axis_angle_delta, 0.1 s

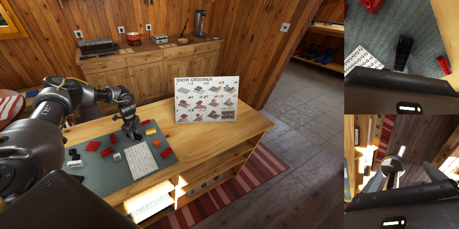R 460 -305 381, 0 0 -100, 0 -100 0, 110. L 504 501 26, 0 -1 -100, 99 12 0, 30. Base. Head 28 42. Camera 124 39 691, 66 35 -67, 47 -88 0

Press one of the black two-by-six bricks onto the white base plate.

right position: 0.0 0.0 0.0
left position: -1.9 -1.4 1.7; rotation: 0.07 -0.05 -1.00 6.5; gripper: 2.0
base: 0.0 0.0 0.0
head: -0.1 0.0
